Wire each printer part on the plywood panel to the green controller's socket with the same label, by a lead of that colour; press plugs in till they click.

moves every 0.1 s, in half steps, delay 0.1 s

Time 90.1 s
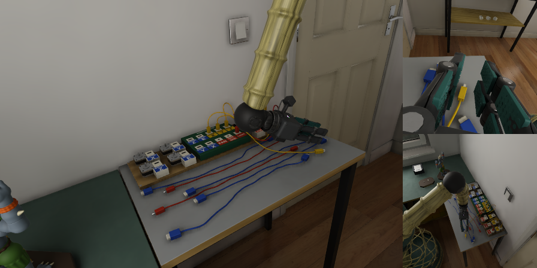C528 R579596412590538519517508402026e574462404

R495530511493492478500
R497514505496496489500
hold
R501500498500498500500
hold
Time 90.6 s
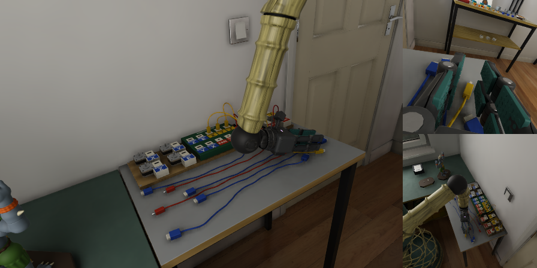C528 R579602414594524523524500403026e565475404

R500500500500500500500
R504502500499508502500
R508508497501516503500
R513514497500522504500
R515518497500524504500
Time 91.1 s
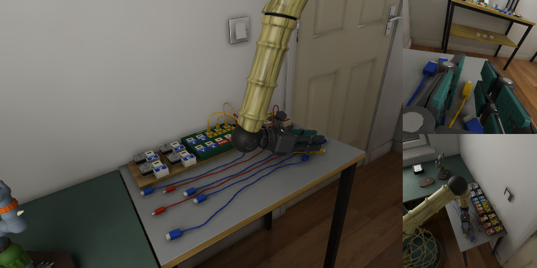C528 R580603414595525518519500402026e566475405

R510518498500516504500
R505516498499506502500e511516514
R501508498
hold
hold
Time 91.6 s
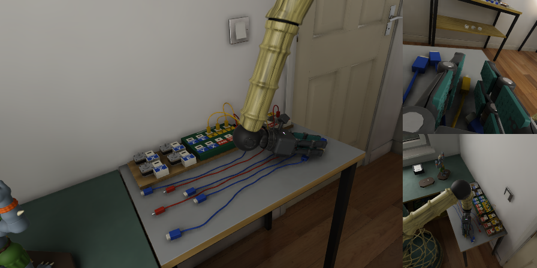C528 R582607413596527507507500400026e570479410

hold
R500500500500500500474
R500500500
hold
hold
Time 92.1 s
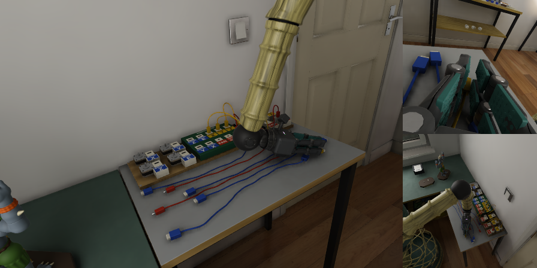C528 R582607413596528507507500400011e570479410

R500496500
R500482500498500504500
R502468501496500512500
R495458509491500522500
R487456516489498530500
